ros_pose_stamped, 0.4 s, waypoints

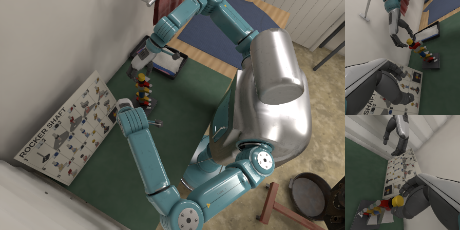R 523 -50 273, 3 -2 -100, 73 69 1, 42, tips 16 18 125, 22 75 126, 4 75 125. L 526 163 288, 12 7 -99, -52 86 0, 49, tips 15 -14 125, 21 -79 126, 5 -79 125. Base. Camera 371 461 1012, -1 -44 -90, -97 -20 11
right_pose: {position: {x: 0.5226, y: -0.0504, z: 0.2727}, orientation: {x: 0.397, y: 0.918, z: -0.001, w: 0.018}}
right_gripper: {position: 0.0423}
right_thumb: {thumb_x: 0.0163, thumb_y: 0.0178, thumb_z: 0.1246}
right_index: {index_x: 0.0217, index_y: 0.0754, index_z: 0.1257}
right_middle: {middle_x: 0.0038, middle_y: 0.0748, middle_z: 0.1251}
left_pose: {position: {x: 0.5258, y: 0.1633, z: 0.2880}, orientation: {x: -0.267, y: 0.961, z: 0.017, w: 0.067}}
left_gripper: {position: 0.0494}
left_thumb: {thumb_x: 0.0150, thumb_y: -0.0144, thumb_z: 0.1248}
left_index: {index_x: 0.0209, index_y: -0.0785, index_z: 0.1257}
left_middle: {middle_x: 0.0045, middle_y: -0.0791, middle_z: 0.1254}
base: {forward: 0.0000, left: 0.0000, turn_left: 0.000}

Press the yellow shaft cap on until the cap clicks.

right_pose: {position: {x: 0.5206, y: -0.0529, z: 0.2909}, orientation: {x: 0.396, y: 0.918, z: -0.017, w: 0.011}}
right_gripper: {position: 0.0420}
right_thumb: {thumb_x: 0.0151, thumb_y: 0.0185, thumb_z: 0.1246}
right_index: {index_x: 0.0215, index_y: 0.0754, index_z: 0.1257}
right_middle: {middle_x: 0.0039, middle_y: 0.0754, middle_z: 0.1250}
left_pose: {position: {x: 0.5259, y: 0.1633, z: 0.2879}, orientation: {x: -0.267, y: 0.961, z: 0.017, w: 0.067}}
left_gripper: {position: 0.0499}
left_thumb: {thumb_x: 0.0148, thumb_y: -0.0145, thumb_z: 0.1248}
left_index: {index_x: 0.0208, index_y: -0.0787, index_z: 0.1257}
left_middle: {middle_x: 0.0046, middle_y: -0.0786, middle_z: 0.1254}
